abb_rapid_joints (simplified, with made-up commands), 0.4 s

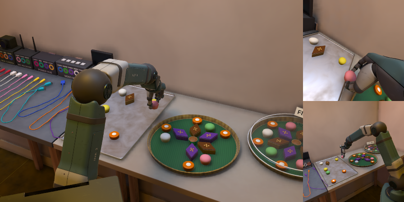R joints 35 22 95 25 16, 576 -338 79, 12 11 -99, 67 -74 0, 19, tips 16 23 124, 16 70 125, 7 43 68. Torso joints 477. Base. Camera -579 -85 849, 82 -17 -54, -22 -97 -3
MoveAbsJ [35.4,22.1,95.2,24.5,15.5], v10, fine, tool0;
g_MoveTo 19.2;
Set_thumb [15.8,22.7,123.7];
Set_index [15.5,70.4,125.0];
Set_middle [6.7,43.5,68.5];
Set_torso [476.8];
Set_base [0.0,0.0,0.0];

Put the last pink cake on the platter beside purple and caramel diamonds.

MoveAbsJ [44.6,20.9,98.4,22.5,14.9], v300, fine, tool0;
g_MoveTo 4.4;
Set_thumb [16.1,25.7,123.2];
Set_index [15.1,68.3,125.1];
Set_middle [6.7,43.5,68.4];
